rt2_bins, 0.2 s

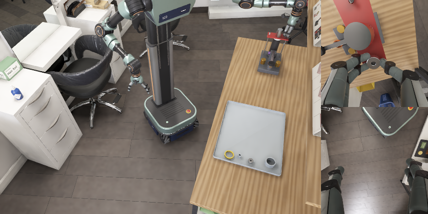R 159 -338 817, 0 0 -100, 64 77 0, 126, tips 0 -75 146, 12 74 147, -12 74 147. L 492 681 1072, 0 0 -100, -29 96 0, 18, tips 0 18 144, 12 -17 146, -12 -17 146. Base. Camera 1374 -766 2129, -58 28 -77, 50 86 -6

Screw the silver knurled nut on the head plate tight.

0 128 128 128 128 128 128 0 128 128 128 128 128 128 128 128 128 128 128 128 129 128 76 249 128 133 130 128 124 129 128 124 129 128 128 128
